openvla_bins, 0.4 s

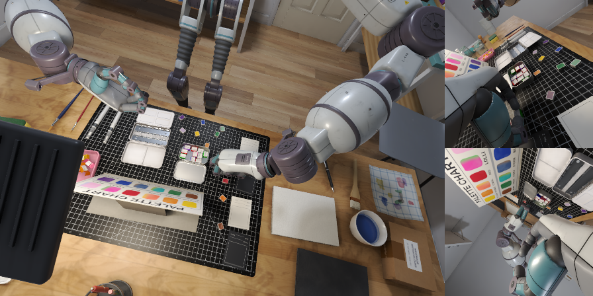R -199 -141 503, 83 -3 -56, 46 59 66, 9, tips 24 37 133, 26 78 135, 9 54 93. L 14 80 694, -20 45 87, 96 26 9, 4, tips 24 -40 133, 27 -74 136, 9 -54 86. Base. Camera 654, 17 -46 -87

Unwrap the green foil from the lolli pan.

128 128 128 128 128 128 20 128 128 128 128 128 128 128 128 128 142 103 137 122 141 154 0 128 128 128 128 128 128 128 128 124 128 128 128
